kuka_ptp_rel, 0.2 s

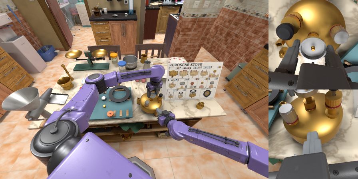R joints 82 28 62 110 -15 39 -96, 489 71 94, 56 67 -49, 77 -64 1, 0. L joints 75 34 102 85 -65 -113 -39, 558 152 143, 0 -1 -100, -82 57 0, 52. Torso joints 769. Base. Head 31 49. Camera 115 40 702, 56 34 -75, 51 -86 0

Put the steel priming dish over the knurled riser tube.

L: PTP_REL {A1 -0.02, A2 0.05, A3 -0.03, A4 0.14, A5 -0.06, A6 0.06, A7 0.07}
L: GRIP(67.3)
